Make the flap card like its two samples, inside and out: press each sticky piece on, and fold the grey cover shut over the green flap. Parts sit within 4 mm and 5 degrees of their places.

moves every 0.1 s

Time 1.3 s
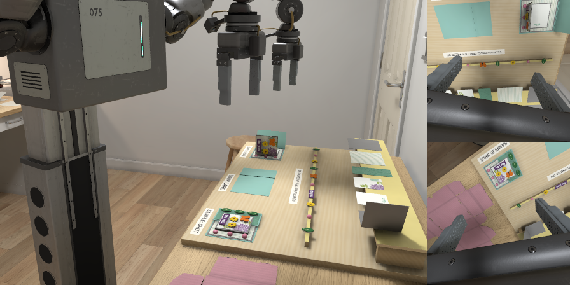C517 R513537447500600500553500585110e460433424 L552547544500600500553500585110e533450596

hold
R500503500 L500503500
R500510500e500509500 L500510500e500509500
R500518500e500518500 L500518500e500518500
R500524500e500523500 L500523500e500523500
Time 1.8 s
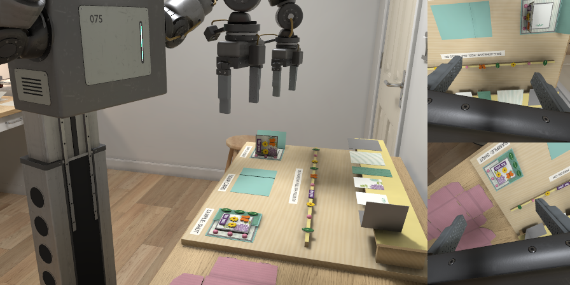C517 R513542447500600500553500585110e461437424 L552553544500600500553500585110e533454596

R500524500e501523499 L500523499e501523500
R499521500e500522500 L500521500e500522500
R499513500e497516500 L499514500e498516501
hold
hold
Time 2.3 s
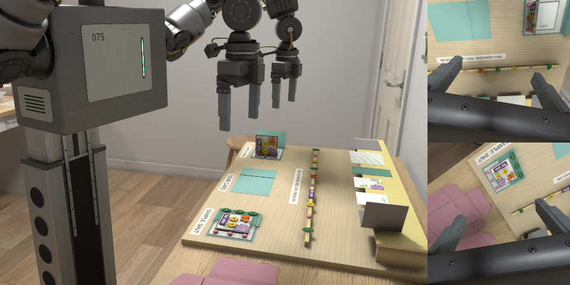C517 R513550447500600500553500585110e460446424 L552560544500600500553500585110e532463596

hold
hold
hold
hold
B497500494
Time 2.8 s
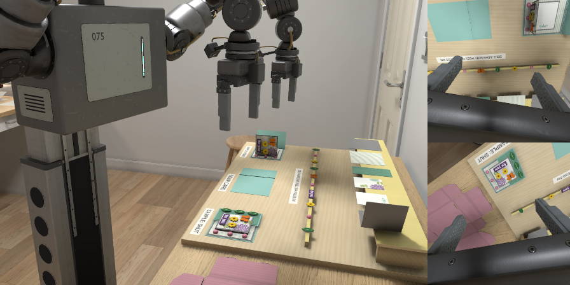C517 R513550447500600500553500585110e460445424 L552560544500600500553500585110e533463596

B491500482
R499500499 L499499499 B483501465
B475501451
L498498498 B469502440
R496499500 B466502433
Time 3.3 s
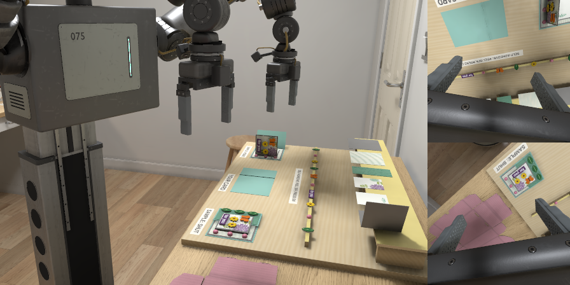C517 R493550439500600500566500575110e441446425 L547560528500600500566500575110e536462585

R498499500 B463502428
L500500500 B463502428
B465502430
B468502436
B472502447
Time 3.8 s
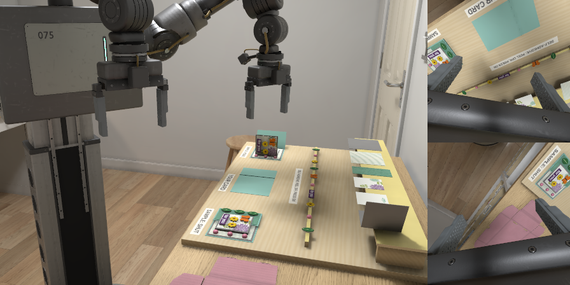C517 R458550433500600500583500556110e404445433 L534560506500600500583500556110e537462563

B479501460
R502501501 L502501501 B487501475
R503501501 B494500491
L502502501 B494500507
B487500524
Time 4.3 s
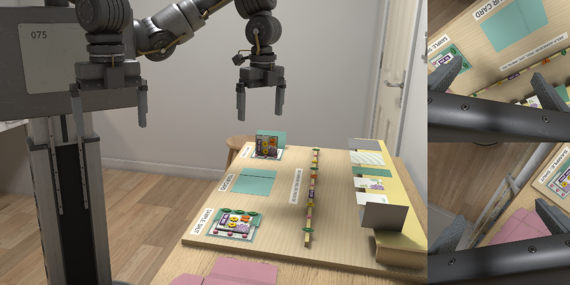C517 R451550435500600501586500552110e393445438 L530560504500600501586500552110e536462558

R500499502 L500499503 B476499541
R499497506 B467499556
L498498507 B462498565
L498499504 B458498571
B458497571
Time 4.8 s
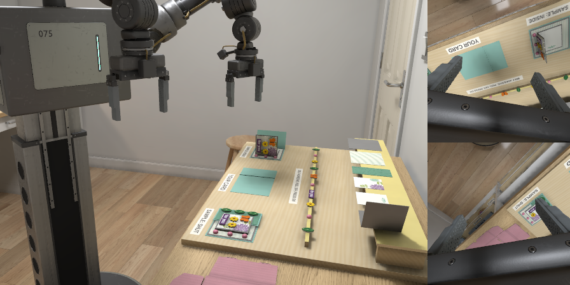C517 R460550467500600500572500569110e402446455 L521560552500600500572500569110e518463601

B461498566
B467498557
L500500498 B474499544
B482499529
L502501496 B493500513
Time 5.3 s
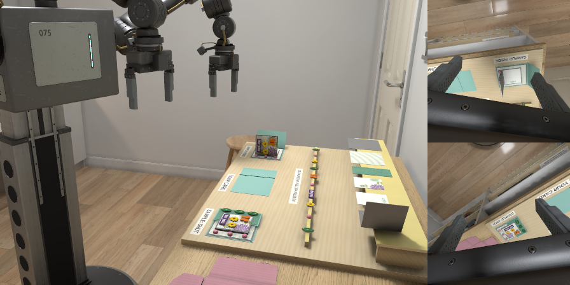C517 R461549492500600500560500580110e407446472 L507560586500600499560500580110e493463637

R501502496 L502500495 B505500510
B516500521
L502501498 B527501538
R503500501 L502502502 B537501553
B544502562
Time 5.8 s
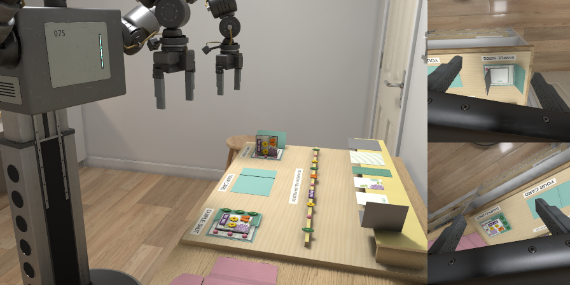C517 R479550496500600500549500587110e424446470 L514560595500600500549500587110e492463644

B548503569
R501501500 L501500500 B549503571
B548503568
B544502562
B537502553
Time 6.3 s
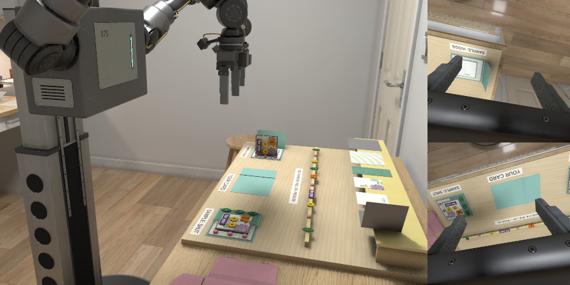C517 R513550513500600500527500596110e466446475 L522560617500600500526500596110e488463660

B527501539
L498499499 B515501523
R496498498
R496498497 L497498497
L498498498
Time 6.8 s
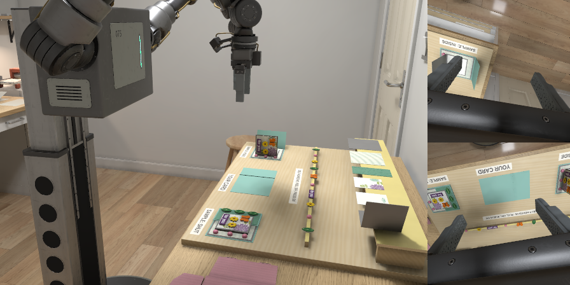C517 R519550518500600500521500598110e478446478 L522560622500600500521500598110e486463664

hold
hold
hold
hold
hold
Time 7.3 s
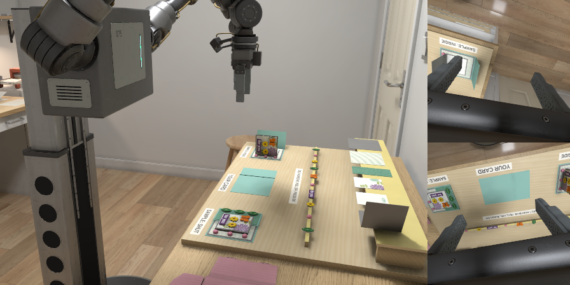C517 R519550518500600500521500598110e478446478 L523560622500600500521500598110e486462664

hold
hold
hold
hold
L500499501
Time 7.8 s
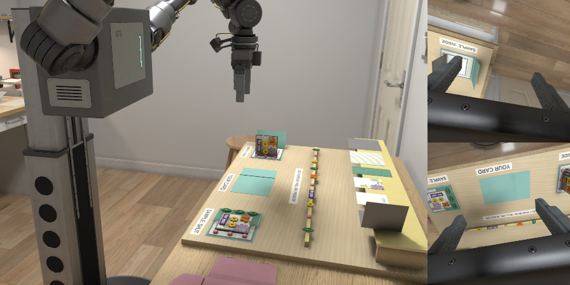C517 R519550518500600500521500598110e478446478 L523560622500600500521500598110e486462664

L500499503499500499500
L501499505498501499500
L501499508497501498500e490503508
L502498510497501498500e487502510
L502498510496501498500e485505513
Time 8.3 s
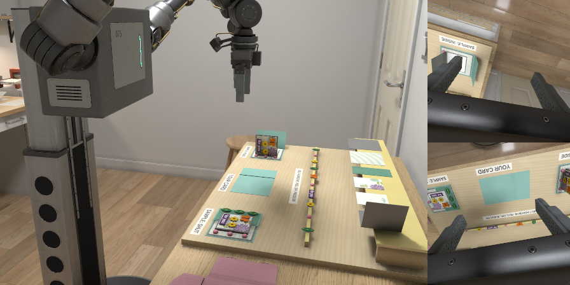C517 R519550518500600500521500598110e478446478 L523559626502600496522504597110e482464668

L501499510495502497500e484508515
L501500511495502497500e482510517
L502501512494503496500e481513518
L502502512493504496500e479516519
L502503511493504495500e479519520
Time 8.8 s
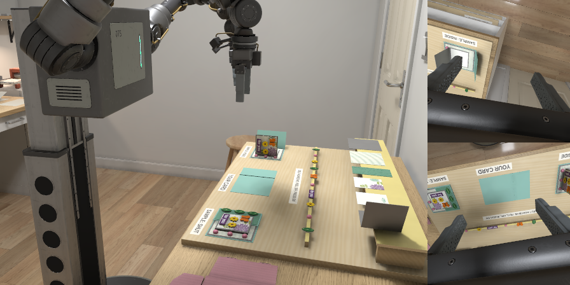C517 R519550518500600500521500598110e478446478 L524560632508598484528513595110e472470677

L502506509492505495500e480523520
L503508506491507494500e481527519
L504510502491508493500e483530518
L504511498490509493500e485534517
L506512494489510492500e488537515
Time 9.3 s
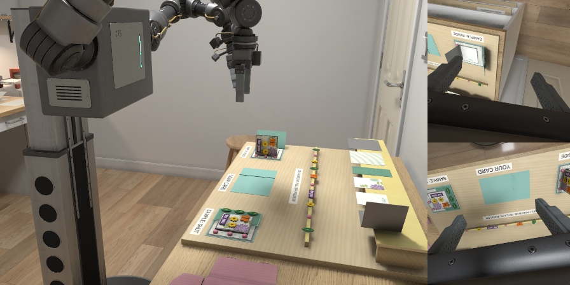C517 R519550518500600500521500598110e478445478 L526564633516593466543525587110e463484686

L508514489489512491500e492541513
L509515483490514490500e498542509
L511515477490515489500e503542505
L513514471490517488500e508543503
L515512464490518487500
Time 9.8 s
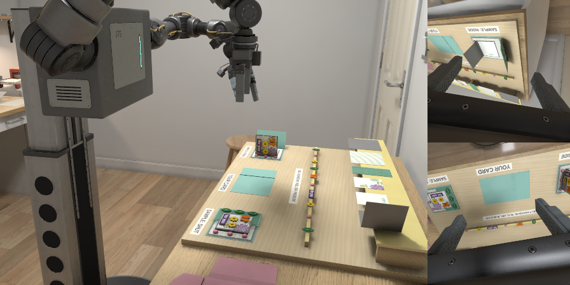C517 R519550518500600500521500598110e478446478 L531571624521582447566529570110e462506691

L516510458490520486500e521542495
L517508453491522485500e527539490
L517504449492523484500e531533486
L516501446493524483500e536527482
L513498442494526482500e540521478
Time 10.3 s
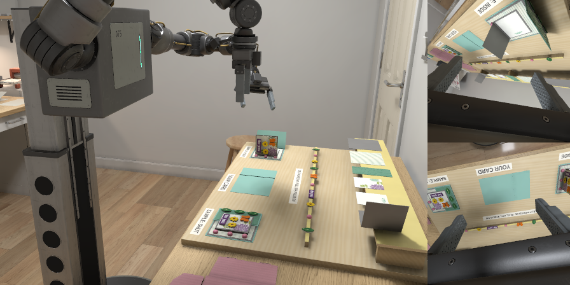C517 R519550518500600500521500598110e478446478 L540575597514566426595512529110e477525685

L511495441495527481500e544513474
L509494441496528481500e544508471
L507492443497528480500e546500468
L504491446499528480500e543491467
L503490451500529479500e541485465
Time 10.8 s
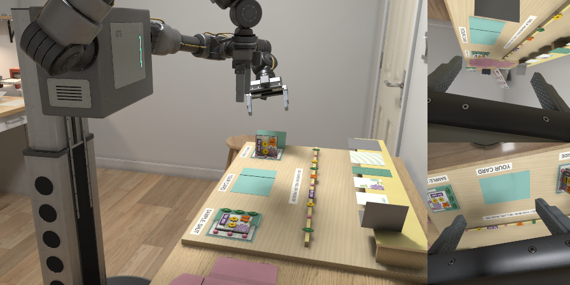C517 R519550518500600500521500598110e478446478 L544571568496560420595479479110e500527670

L502489455501529479500e540478463
L502489459502528479500e537471462
L503489465503526479500e532467464
L504488471504526478500e527463465
L505489478506525479500e522459465
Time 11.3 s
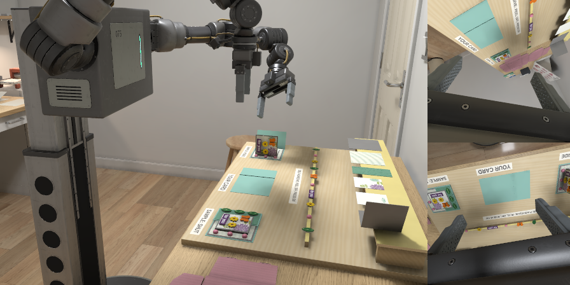C517 R519550518500600500521500598110e478446478 L546566549483568429560450437110e518512651

L507488484507524479500e517457466
L509491493508522480500e511457468
L512493504510521480500e505457474
L515497519513519480500e500459479
L516500533516518481500e496463486
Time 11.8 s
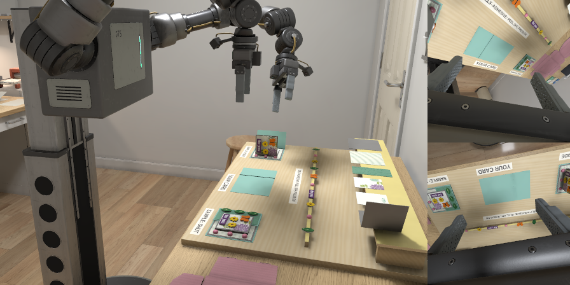C517 R519550517500600500521500598110e478446478 L552562551487586450513451414110e522491636

L515504546518516483500e494468491
L513506554519514486500e492475498
L510505557518511489500e492481503
L506505556517510492500e492487506
L503504552516509495500
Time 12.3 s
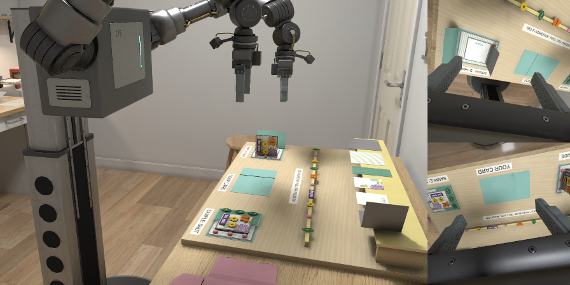C517 R519550518500600500521500598110e478445478 L557564576497597478486477404110e519478636

L500503547514507497500
L499501539512506498500
L498501532510505498500
L498500525508504499500
L498500518505503500500
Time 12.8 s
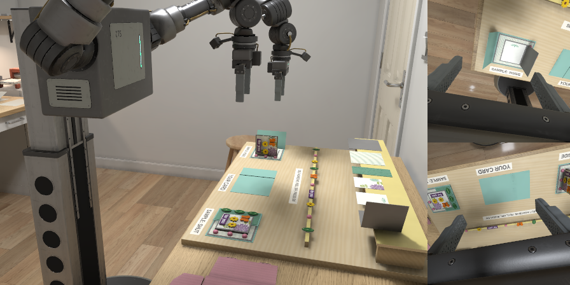C517 R519550518500600500521500598110e478446478 L557565596500600498474498403110e516475638

L499500510
L500500504501500500500
hold
hold
hold
hold
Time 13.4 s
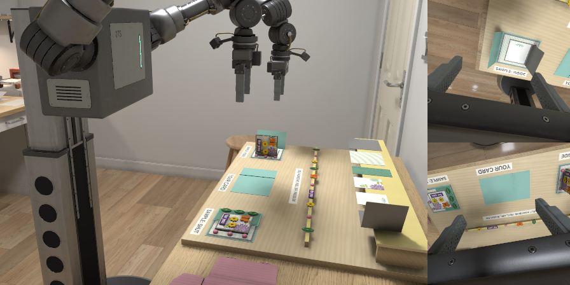C517 R519550518500600500521500598110e478446478 L557565598500600500474500404110e515474639

R499501495500511500460 L510501496498492499460
R498502490500523499460 L523503492496483498460
R497503485500534499460 L537506488492473496460
R497505482501540499460 L544508485488467494460
R497506480501543498460 L545511485483466492460
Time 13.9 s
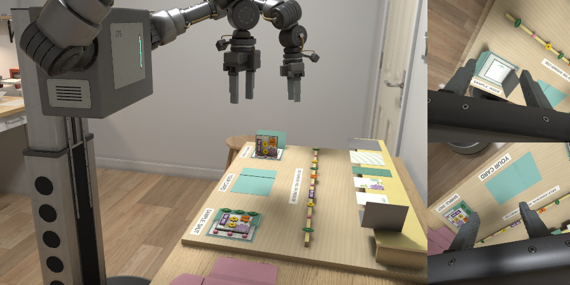C517 R518551512501600500560499580063e479447471 L570567594506599490507490401070e519480637

R496506481500545498460 L544513486478468491460
R496507482500545498460e502504482 L540516488473471490460
R496508482501544497466e502504482 L538517489470474489469
R496510481502544496500e502505481 L535518490467477489500
R496512481502544496500 L533518489465480489500
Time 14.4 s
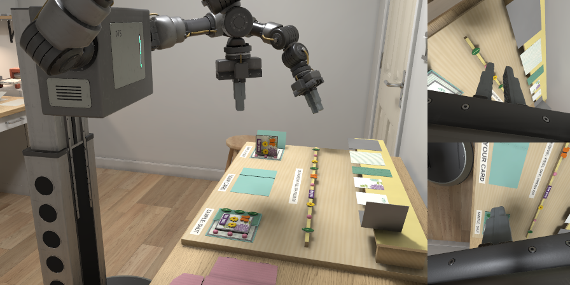C517 R516556501507600499600493506000e481449460 L592577587537580453547440436016e517501651

R496514480502544496500 L531519490463482490500
R496515481503544495500 L529518492464484490500
R496517481504544494500 L523515494470488491500
R496518481504544493500e504510486 L516511496477491493500
R496520480505544493500e505511488 L509505497487495495500
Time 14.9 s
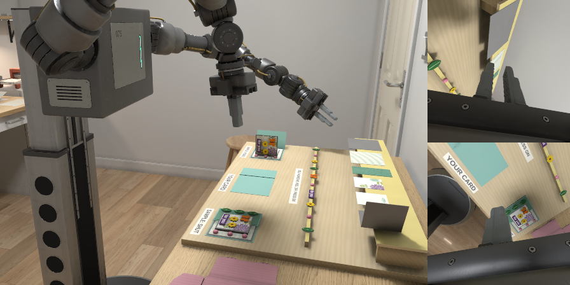C517 R515563493514599498579487440000e483455451 L604584583558546432547414482016e511527657

R496522480506544492500e507515486
R496523481507543491500e511525479
R496525481508543490500e512527481
R496525481509542490500e512527486
R496525482508541490500e513529488
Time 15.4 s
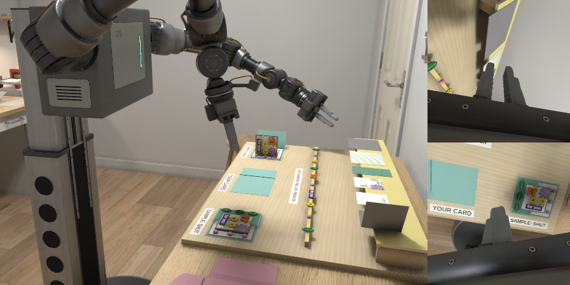C517 R513577482528596494505493400000e488466442 L605585583560541432545412487016e511529657

R497521485507535492500
R498516489506526494500
R499508494503514496500
hold
hold
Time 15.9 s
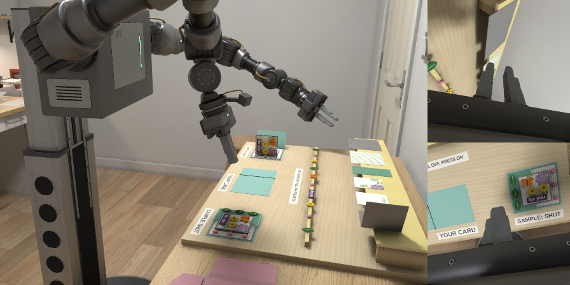C517 R512582478533594491473500404000e492474441 L605585583560541432545412487016e511529657

hold
hold
L504507494
L509516489499500500500
L513523485
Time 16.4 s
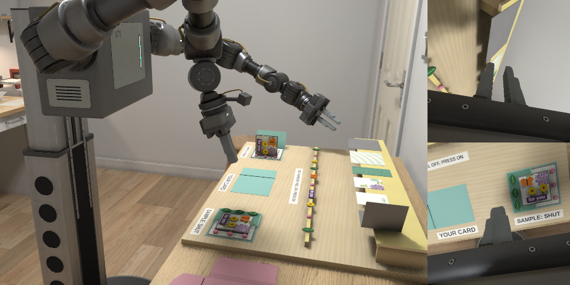C517 R512582478533594491474500404000e492474441 L607589580560541431545412487016e513532654

L515526484
L513523485
L510519488
L511511491
L513507492
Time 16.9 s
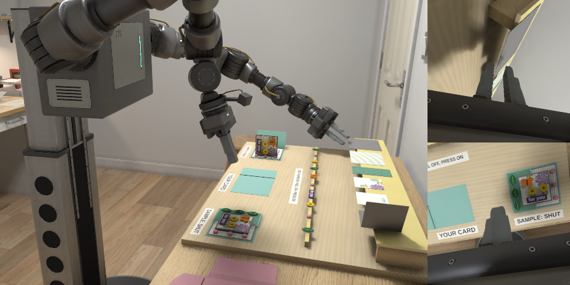C517 R512582478533594491474500404000e492474441 L614598574560540431545412487016e518540642

L514505493
L512504493
L508499495
L503493498
L501490501
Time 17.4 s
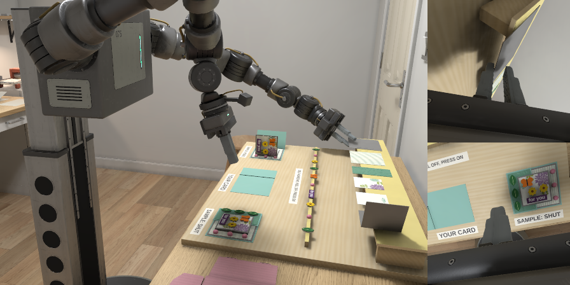C517 R512583478533594491474500404000e492474441 L618598572560541431545412487016e521541636

L500490501500499500484e502491503
L499495500
L500497500500500500500
hold
hold
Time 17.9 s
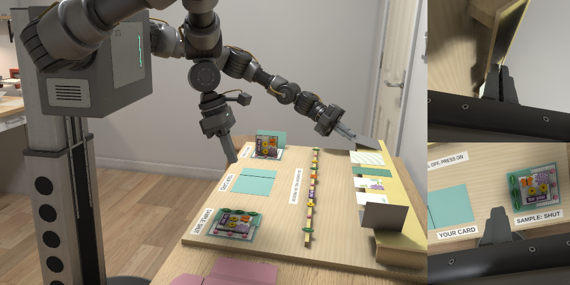C517 R512582478533594491474500404000e492474441 L618595572561539431544411488002e521539637

hold
hold
hold
L498493500
L496481500
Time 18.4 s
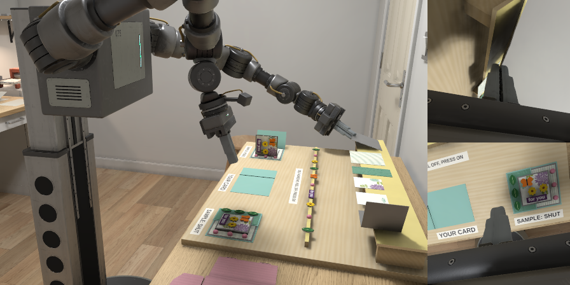C517 R512582478533594491474500404000e492474441 L618592571562539431543411488001e521538638

L488474495
L479475489
L468481477
L458492469
L453498464e494497511
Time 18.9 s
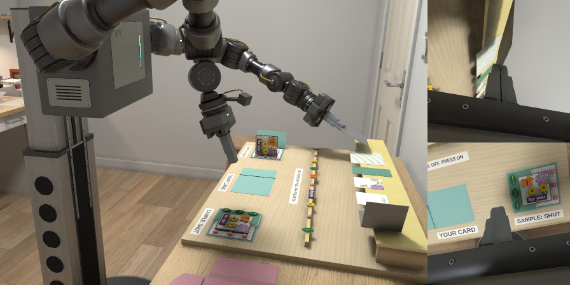C517 R512582478533594491474500404000e492474441 L603584562561541432545412488000e518531647

L453499465e497498506
L453499464
L452499464
L453499465
L454499465
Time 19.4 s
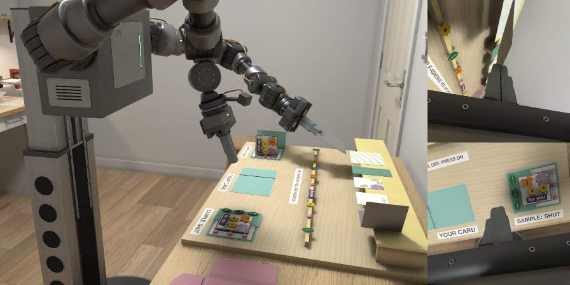C517 R512582478533594491474500404000e492474441 L579583544561541432545412487000e517532648

L453499464e506508486
L453499464
L453500465
R501500501 L453502465
R510504508500500502500 L453507467
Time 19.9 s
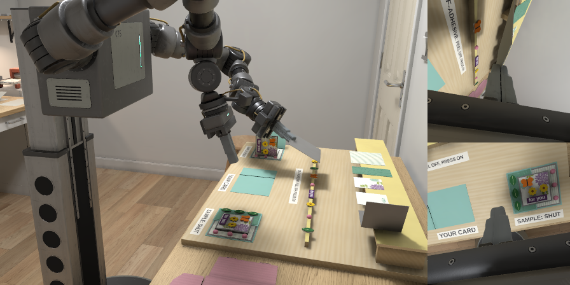C517 R512583478533594491474500404000e492474441 L555583525560541432545412488000e520539639

R522508516501500503500 L452511467e501531470
R534511524501501504500 L453517470e496538469
R541513530502500505500 L454520472e490546468
R543515532502500506500 L462520479e486545473
R543515532502500506500 L473516485
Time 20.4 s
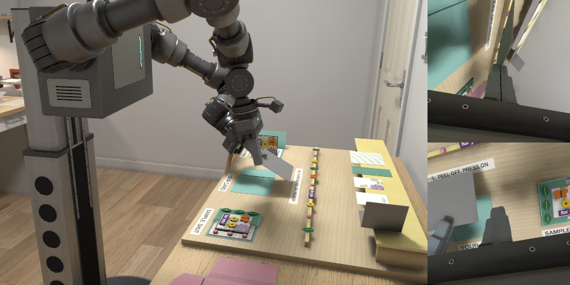C517 R531589492524597493473500404000e498482450 L533592512560541431546412487000e517559624

R543514533502500505500 L485509491
R542513531502500504500 L495503497
R535511526501500504500
R526509520501500503500
R514505511
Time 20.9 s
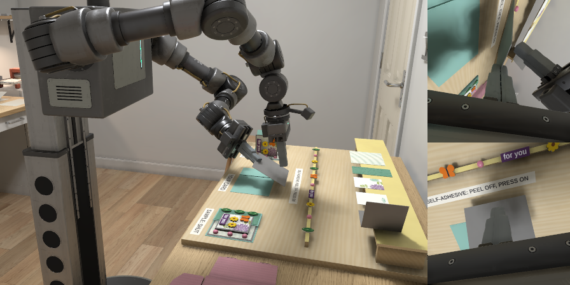C517 R548595505516599495473500404000e504493467 L531594510560541432546412488000e515564621

hold
R500500499
hold
L500500500
R498503501 L494504502
